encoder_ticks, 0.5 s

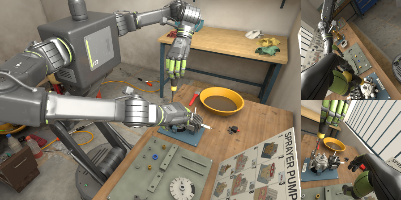R joints 110 55 -124 104 -37 23 137, 495 -138 1018, 3 35 -94, 56 77 30, 45, tips 15 17 124, 24 77 125, 7 77 125, -10 40 66, -21 39 60. L joints 100 39 -86 105 116 -65 -27, 414 46 1103, 1 1 -100, 2 100 1, 21, tips 16 -30 124, 19 -62 125, 4 -69 126, -13 -59 122, -28 -61 109. Torso joints 447. Base. Camera 645 -597 1476, -37 71 -60, 89 45 -2
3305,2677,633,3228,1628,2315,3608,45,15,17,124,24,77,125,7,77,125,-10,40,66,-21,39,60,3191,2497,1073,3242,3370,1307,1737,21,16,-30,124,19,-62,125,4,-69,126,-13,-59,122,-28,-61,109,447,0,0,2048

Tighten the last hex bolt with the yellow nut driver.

3305,2678,632,3230,1627,2314,3608,45,15,17,124,23,77,125,6,78,125,-10,40,66,-21,40,59,3135,2317,1132,2972,3526,938,1139,5,19,-65,106,20,-41,115,5,-50,119,-13,-59,122,-28,-61,109,448,0,0,2048
